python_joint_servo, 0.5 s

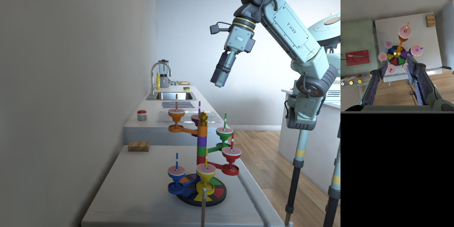R joints -68 123 64 45 72 111 17, 711 332 1234, 34 -7 -94, -18 -98 1, 48. Torso joints 604. Base. Camera 867 972 1292, -1 -97 -25, -100 1 0
arm.servo_j([-1.182, 2.143, 1.122, 0.790, 1.264, 1.936, 0.302])
arm.gripper.move(0.048)
torso.move(0.604)
base.move(0.000, 0.000, 0.000)

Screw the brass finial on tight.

arm.servo_j([-1.159, 2.171, 1.130, 0.730, 1.269, 1.961, 0.331])
